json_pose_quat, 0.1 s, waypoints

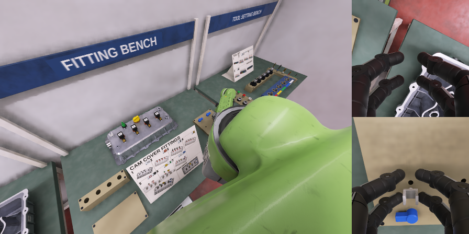R 347 -678 53, 0 0 -100, 0 100 0, 12, tips 19 -14 147, 18 14 146, -18 17 148, -18 -17 148. L 152 489 168, 0 0 -100, -41 91 0, 16, tips 18 16 147, 18 -16 147, -18 -16 147, -18 17 147. Base. Head -38 52. Camera 91 -48 814, 49 -38 -78, -61 -79 0
{"right": {"position": [0.347, -0.678, 0.053], "rotation": [0.001, -0.001, -1.000, -0.002], "gripper": 0.012, "thumb": [0.019, -0.014, 0.147], "index": [0.018, 0.014, 0.146], "middle": [-0.018, 0.017, 0.148], "ring": [-0.018, -0.017, 0.148]}, "left": {"position": [0.152, 0.489, 0.168], "rotation": [0.002, 0.211, -0.978, -0.002], "gripper": 0.016, "thumb": [0.018, 0.016, 0.147], "index": [0.018, -0.016, 0.147], "middle": [-0.018, -0.016, 0.147], "ring": [-0.018, 0.017, 0.147]}, "base": [0.000, 0.000, 0.000], "head": [-0.662, 0.900]}

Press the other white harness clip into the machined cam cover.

{"right": {"position": [0.358, -0.656, 0.057], "rotation": [0.000, 0.002, -1.000, -0.003], "index": [0.018, 0.015, 0.147], "middle": [-0.018, 0.008, 0.145], "ring": [-0.018, -0.009, 0.145]}, "left": {"position": [0.152, 0.490, 0.167], "rotation": [0.001, 0.204, -0.979, -0.001], "gripper": 0.017, "thumb": [0.019, 0.016, 0.147], "index": [0.018, -0.017, 0.147]}, "base": [0.000, 0.000, -0.001], "head": [-0.654, 0.900]}
